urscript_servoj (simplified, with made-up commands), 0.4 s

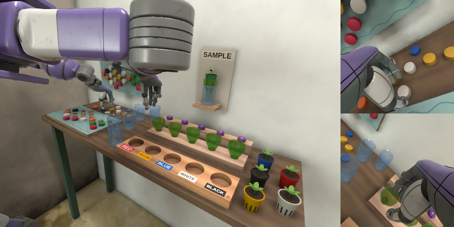R joints 97 95 -79 135 -123 57 -130, 409 -327 967, 0 -1 -100, 100 0 0, 32, tips 15 23 124, 23 71 126, 6 70 125, -10 40 66. L joints 103 25 -98 90 41 -63 75, 585 24 854, -1 0 -100, -100 10 1, 37, tips 15 -21 125, 24 -73 125, 7 -73 125, -10 -40 66. Torso joints 430. Base. Camera -195 -610 1189, 89 29 -36, 32 -95 4
right: servoj([1.6987, 1.6547, -1.3829, 2.3604, -2.1409, 0.9971, -2.2613])
right: rq_move(170)
right: set_thumb([0.015, 0.023, 0.124])
right: set_index([0.023, 0.071, 0.126])
right: set_middle([0.006, 0.070, 0.125])
right: set_ring([-0.010, 0.040, 0.066])
left: servoj([1.7903, 0.4292, -1.7036, 1.5703, 0.7237, -1.1037, 1.3033])
left: rq_move(157)
left: set_thumb([0.015, -0.021, 0.125])
left: set_index([0.024, -0.073, 0.125])
left: set_middle([0.007, -0.073, 0.125])
left: set_ring([-0.010, -0.040, 0.066])
set_torso([0.430])
set_base([0.000, 0.000, 0.0000])

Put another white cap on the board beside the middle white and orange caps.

right: servoj([1.6993, 1.6558, -1.3826, 2.3613, -2.1398, 0.9965, -2.2617])
right: rq_move(169)
right: set_thumb([0.016, 0.023, 0.125])
left: servoj([1.7806, 0.2531, -1.7192, 1.1928, 0.8707, -0.8540, 0.9906])
left: set_thumb([0.016, -0.021, 0.125])
left: set_ring([-0.010, -0.040, 0.065])
